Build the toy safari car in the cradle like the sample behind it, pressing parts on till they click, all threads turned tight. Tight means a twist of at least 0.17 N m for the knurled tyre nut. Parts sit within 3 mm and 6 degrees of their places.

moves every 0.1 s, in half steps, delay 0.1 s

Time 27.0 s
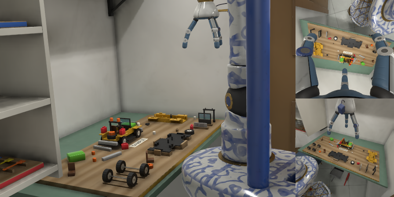C511 R552519597500600501431501427142t500418647i571541647m429541647e566470518

hold
B501496504
B503486513
B507473525
B511460537
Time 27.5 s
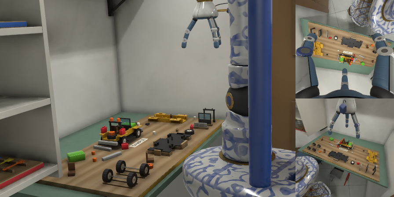C511 R552519599500600501433501426142t500418647i571541647m429541647e567470519

B514451546
B515446552
B515444553
B515446551
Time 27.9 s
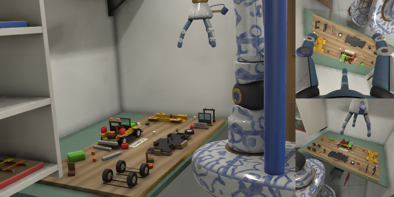C511 R548519614500600501444501417142t500418647i571541647m429541647e574470536

B513452545
B510461536
B507473525
B503487512
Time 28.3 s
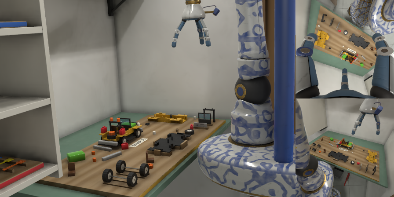C511 R544519628500600501454500411142t500418647i571541647m429541647e579470554

hold
hold
hold
hold
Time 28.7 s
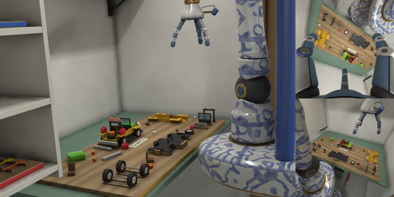C511 R543519628500600501455501411142t500418647i571541647m429541647e580470557

hold
hold
Rt500508500i494496500m506496500
Rt500518504i482489504m518489504
Rt500528506i468482506m532482506
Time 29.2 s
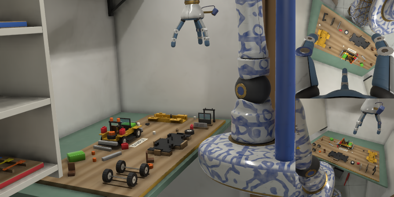C511 R543519628500600501455501411139t500423647i567539647m433539647e580470557

Rt500529503i468482503m532482503
Rt500521501i469482499m531482499
Rt500514498i471483496m529483496
Rt500512496i477487495m523487495
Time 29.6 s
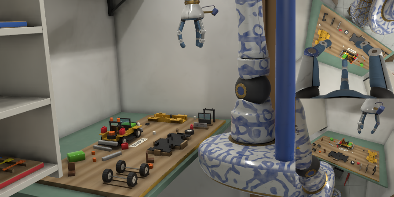C511 R543519628500600501455501411062t500454651i531518651m469518651e580470557

Rt500511495
hold
Ri497498499m503498499
hold
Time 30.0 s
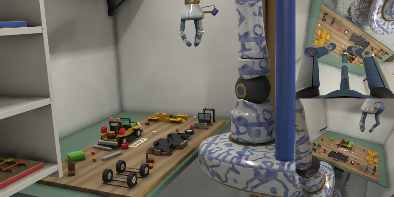C511 R543519628500600501455501411026t500466646i512507647m488507647e580470557

hold
R499488499
R497480494500502500500
R484496479500510500500
R469518460500520500500
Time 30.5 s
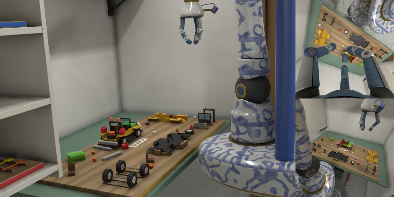C511 R543517628500600501454501411025t500467646i512507646m488507646e580470557

R455540442500528500500
R448554433500532500500
R445560427500532500500
R445558427500532500500
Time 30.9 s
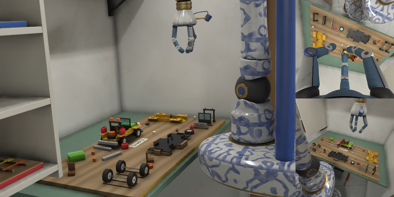C511 R533526615500600501437501422025t500467646i512507646m488507646e582470551

R446558429499534501500
R446560429499534501500
R446560429499534501500
R446558429500534500500
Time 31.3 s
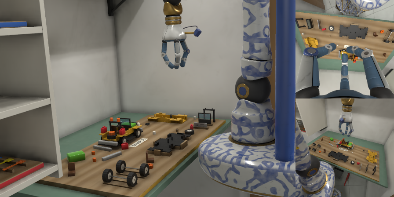C511 R522539600501600501420501440025t500467646i512507646m488507646e584470547

R445558430500534500500
R445560430499534501500
R443560429499534501500
R446558429499534501500
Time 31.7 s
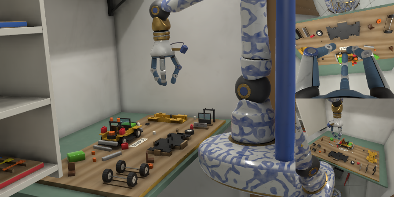C511 R510551585501600501408501461025t500467646i512507646m488507646e581470548

R446558429500534500500
R445560430500534500500
R443560429499534501500
R445560430499534501500
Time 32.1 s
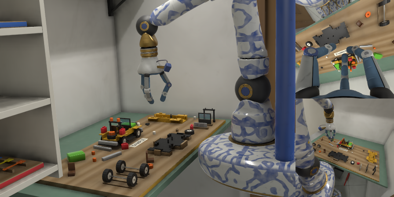C511 R499564569502600501401502485025t500467646i512507646m488507646e573470553

R445560430499534501500
R443560429500534503500
R443560429500534503500
R443560429501534501500
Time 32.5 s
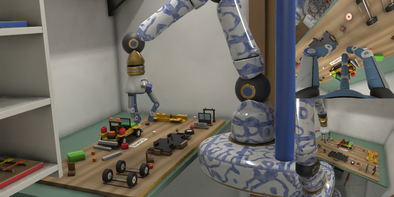C511 R488577554501600501400501509025t500467646i512507646m488507646e559473559

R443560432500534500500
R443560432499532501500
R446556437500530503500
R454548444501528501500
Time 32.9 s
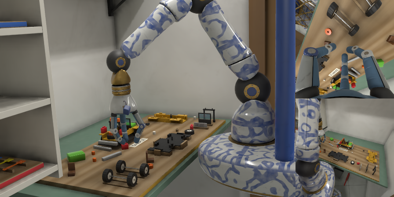C511 R476589539502600500406502533025t500467646i512507646m488507646e542480559

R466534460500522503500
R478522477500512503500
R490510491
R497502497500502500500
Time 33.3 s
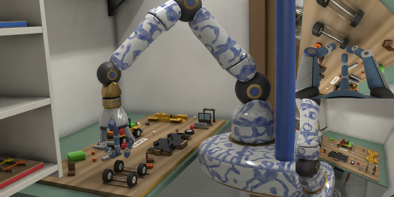C511 R470596531501600500411501545025t500467646i512507646m488507646e532486555

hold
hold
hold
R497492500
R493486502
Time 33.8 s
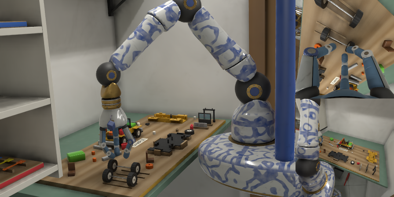C511 R470596531501600500411501545025t500467646i512507646m488507646e532487555

R481492509499500501500e493506513
R470502515497500503500
R469508513
R479506508
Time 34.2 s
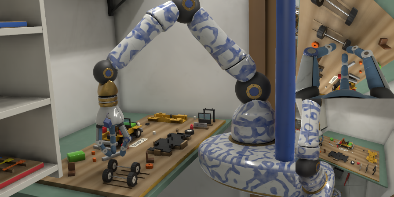C511 R466595532501600499411501546025t500467646i512507646m488507646e530488557

R492504503
hold
R500500500
hold
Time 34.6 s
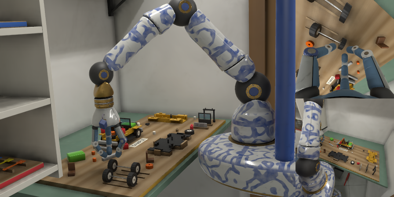C511 R464596533500600499411501545025t500467646i512507646m488507646e528489557

hold
R500506500500500503500
R500512500
R497520500499498501500
R499526499499498501500
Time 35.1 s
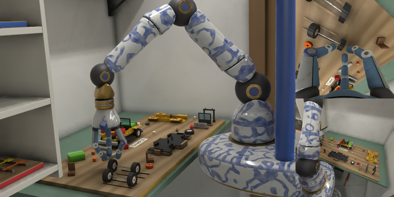C511 R463597533499600499411500545025t500467646i512507646m488507646e528490557

R500524500
R501516499
R500508500
hold
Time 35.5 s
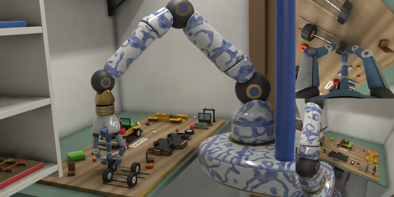C511 R463602533498600498411499545025t500467646i512507646m488507646e526491557

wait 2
Rt500504500i496498500m504498500
hold
Rt500504500i496498500m504498500
Rt500504500i496498500m504498500
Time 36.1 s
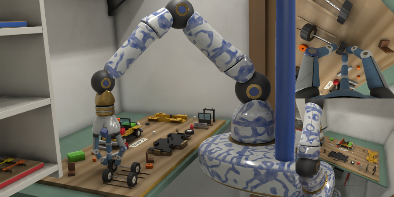C511 R463602533498600498411499545020t500469646i510506647m490506647e526491557

Rt500504500i496498500m504498500
Rt500504500i496497500m504497500
Rt500504501
Rt500504500
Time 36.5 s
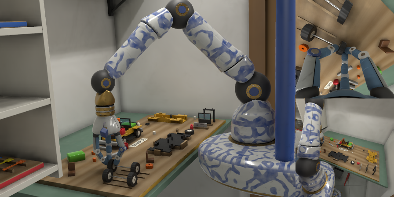C511 R463602533498600498411499545012t500474646i507504647m493504647e526491557

Rt500503499i493497496m507497496
Rt500511495i483491489m517491489
Rt500518491i475486480m525486480
Rt500520490i473485477m527485477
R500494500t500520490i472486477m527486477
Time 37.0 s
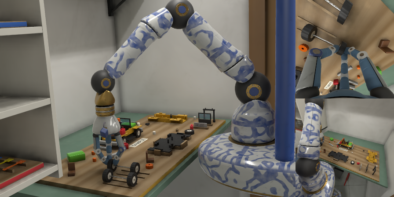C511 R463602533498600498411499545007t500477646i505502647m495502647e526491557

R500482500i473486478m527486478
R506468508
R517454523
R533458544
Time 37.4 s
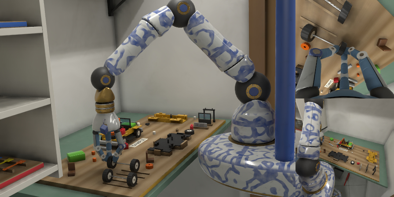C511 R463599534498600498411499545006t500477645i505501646m495501646e528490557

R548474566
R557490580
R560496585
R562496587500502497500
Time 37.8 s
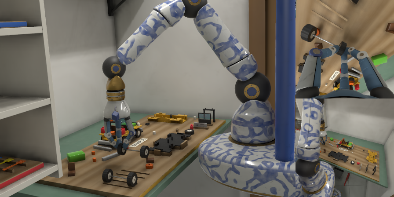C511 R472593546498600499411499545006t500477645i505501646m495501646e538483562

R563496588
R562496587
R563496585
R557496580
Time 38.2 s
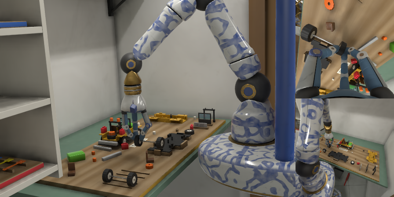C511 R485592565498600498411499545006t500477645i505501646m495501646e549478566

R550496570
R538504551
R522512529
R508514512
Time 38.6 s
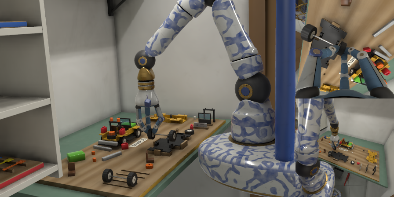C511 R496592580499600498411499545006t500477645i505501646m495501646e556476568

R502508504
R500502500501500499500
hold
hold
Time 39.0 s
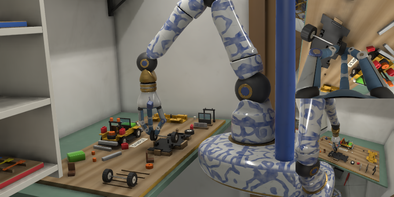C511 R497594581499600499411500545006t500477645i505501646m495501646e556476569

hold
R499508501
R496520502
R497528500
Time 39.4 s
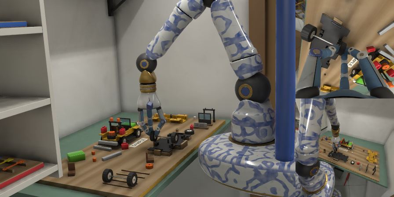C511 R496595581500600499411500545006t500477645i505501646m495501646e555476569

R497530500
R500526500
R500518500e491508513
R501510499
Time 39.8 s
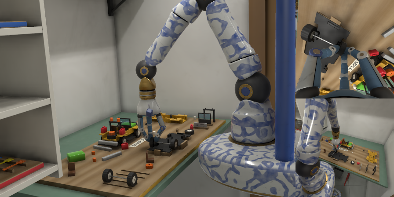C511 R496601581500600499411500545006t500477645i505501646m495501646e551478572

hold
Rt500519491
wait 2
Rt500510496i485492490m515492490
Rt500499500i499500500m501500500
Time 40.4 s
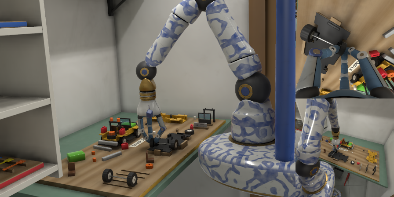C511 R496601581500600499411500545006t500478645i505502646m495502646e551479573

Ri501500500m499500500
Rt500498500i501500499m499500499
Rt500498500i501500499m499500499
Rt500497500i502500499m498500499
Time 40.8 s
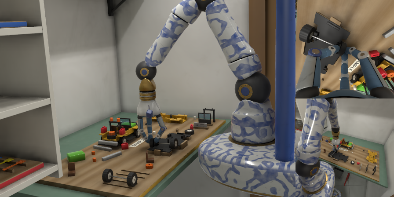C511 R496601581500600499411500545010t500477645i507504647m493504647e551479573

Rt500488501i511506499m489506499
Rt500481502i522513499m478513499
Rt500479502
Rt500493501i511507500m489507500
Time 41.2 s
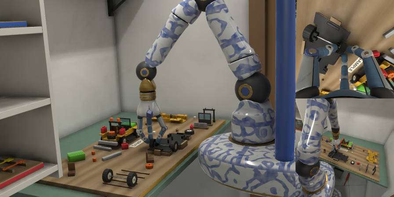C511 R496602581500600499411500545030t500466645i515508646m485508646e550479573

Rt500503501i503502501m497502501
Rt500507501
Rt500507500
Rt500505500
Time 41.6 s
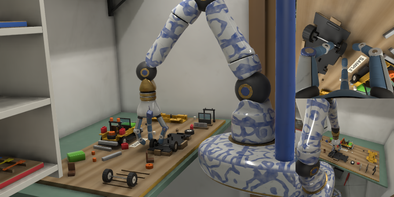C511 R496602581499600499411500545051t500461647i527515647m473515647e550479573

Rt500505500
Rt500505500
R500492500
R500480500
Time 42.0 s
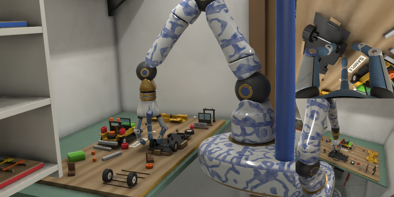C511 R496602581499600499411500545046t500468647i526515647m474515647e551479573

R495472493
R489468476
R475474453
R461488427
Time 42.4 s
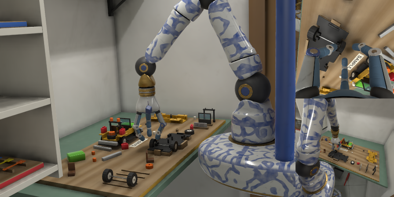C511 R495597579499600499411500545045t500470647i526515647m474515647e553477570

R452498410
R451502403
R449502402500500500500
R449502402
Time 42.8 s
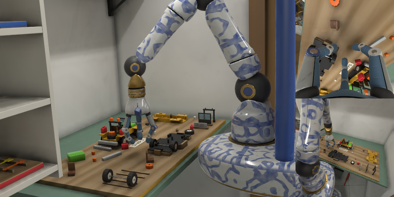C511 R486595561500600499411500545045t500470647i526515647m474515647e547479565

R449500402
R449500402
R449502402
R448502400
